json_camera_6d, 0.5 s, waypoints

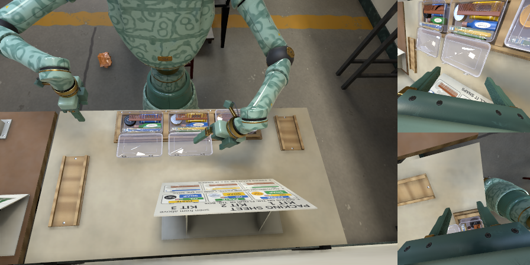R -412 -79 855, -6 45 89, -7 -89 44, 60. L 39 38 847, -58 39 72, 81 22 54, 104. Base. Camera 883, 6 -45 -89
{"right": {"position": [-0.412, -0.079, 0.855], "rotation": [-0.996, 0.030, -0.087, -0.066, -0.894, 0.443], "gripper": 0.060}, "left": {"position": [0.039, 0.038, 0.847], "rotation": [-0.051, -0.895, 0.443, 0.813, 0.220, 0.539], "gripper": 0.104}, "base": [0.000, 0.000, 0.000]}

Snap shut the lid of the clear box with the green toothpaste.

{"right": {"position": [-0.412, -0.079, 0.855], "rotation": [-0.997, 0.024, -0.078, -0.057, -0.891, 0.450], "gripper": 0.060}, "left": {"position": [0.032, 0.044, 0.860], "rotation": [-0.053, -0.894, 0.445, 0.811, 0.221, 0.541], "gripper": 0.104}, "base": [0.000, 0.000, 0.000]}
